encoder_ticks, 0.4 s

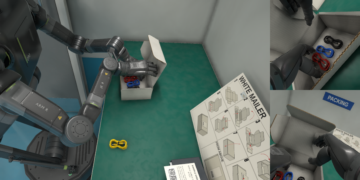R joints 53 23 -68 103 -8 -65 85, 575 1 936, 54 28 -79, 84 -8 54, 55, tips 15 12 124, 21 82 125, 4 81 125, -13 83 122, -28 84 109. L joints 36 18 -38 98 18 -83 18, 517 104 820, -1 12 -99, -94 33 5, 92, tips 15 7 124, 21 -100 126, 4 -101 126, -13 -100 122, -28 -100 105. Torso joints 291. Base. Camera 396 -690 1533, 12 69 -71, 99 -13 4
2652,2308,1278,3222,1957,1307,3015,55,15,12,124,21,82,125,4,81,125,-13,83,122,-28,84,109,2458,2252,1617,3165,2258,1101,2257,92,15,7,124,21,-100,126,4,-101,126,-13,-100,122,-28,-100,105,291,0,0,2048

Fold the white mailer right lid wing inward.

2610,2453,1322,3426,2117,1293,3009,50,15,13,124,21,80,125,4,80,125,-13,81,122,-28,83,109,2470,2247,1617,3152,2276,1071,2251,95,15,7,124,21,-100,125,4,-106,127,-12,-100,122,-28,-99,105,291,0,0,2048
